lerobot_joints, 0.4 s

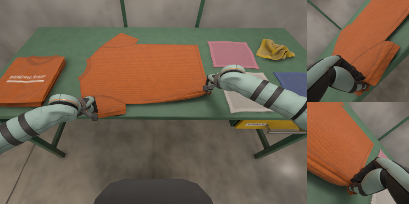R joints 47 54 -53 92 56 -68 72, 565 -256 870, 0 -1 -100, 100 -1 0, 0, tips 13 30 105, 18 42 105, 2 42 105. L joints 26 59 -41 120 49 -81 82, 442 250 868, 0 0 -100, -100 1 0, 0, tips 13 -30 106, 18 -41 105, 4 -41 106. Torso joints 292. Base. Head 0 50. Camera 109 0 1410, 58 0 -81, 0 -100 0
{"right_j1.pos": 47.2, "right_j2.pos": 53.6, "right_j3.pos": -52.8, "right_j4.pos": 92.0, "right_j5.pos": 55.6, "right_j6.pos": -68.3, "right_j7.pos": 72.3, "right_grip.pos": 0, "right_thumb_x.pos": 12.8, "right_thumb_y.pos": 29.5, "right_thumb_z.pos": 105.2, "right_index_x.pos": 17.8, "right_index_y.pos": 41.7, "right_index_z.pos": 105.4, "right_middle_x.pos": 1.8, "right_middle_y.pos": 42.0, "right_middle_z.pos": 105.3, "left_j1.pos": 26.1, "left_j2.pos": 59.2, "left_j3.pos": -41.1, "left_j4.pos": 119.9, "left_j5.pos": 49.3, "left_j6.pos": -81.4, "left_j7.pos": 82.5, "left_grip.pos": 0, "left_thumb_x.pos": 12.8, "left_thumb_y.pos": -29.9, "left_thumb_z.pos": 105.5, "left_index_x.pos": 18.4, "left_index_y.pos": -41.2, "left_index_z.pos": 105.2, "left_middle_x.pos": 4.0, "left_middle_y.pos": -40.6, "left_middle_z.pos": 105.6, "t1.pos": 291.6, "forward.pos": 0.0, "left.pos": 0.0, "turn_left.pos": 0.0, "pan.pos": 0.0, "tilt.pos": 50.0}

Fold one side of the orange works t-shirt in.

{"right_j1.pos": 46.8, "right_j2.pos": 54.0, "right_j3.pos": -52.8, "right_j4.pos": 92.9, "right_j5.pos": 55.7, "right_j6.pos": -68.6, "right_j7.pos": 72.8, "right_grip.pos": 0, "right_thumb_x.pos": 16.8, "right_thumb_y.pos": 61.9, "right_thumb_z.pos": 89.2, "right_index_x.pos": 15.1, "right_index_y.pos": 20.7, "right_index_z.pos": 94.0, "right_middle_x.pos": 4.3, "right_middle_y.pos": 32.5, "right_middle_z.pos": 99.6, "left_j1.pos": 25.6, "left_j2.pos": 59.5, "left_j3.pos": -41.1, "left_j4.pos": 120.7, "left_j5.pos": 49.4, "left_j6.pos": -81.7, "left_j7.pos": 82.9, "left_grip.pos": 1, "left_thumb_x.pos": 16.7, "left_thumb_y.pos": -63.8, "left_thumb_z.pos": 88.5, "left_index_x.pos": 14.7, "left_index_y.pos": -20.7, "left_index_z.pos": 94.4, "left_middle_x.pos": 4.3, "left_middle_y.pos": -30.2, "left_middle_z.pos": 99.7, "t1.pos": 291.6, "forward.pos": 0.0, "left.pos": -0.1, "turn_left.pos": 0.0, "pan.pos": 0.0, "tilt.pos": 50.0}
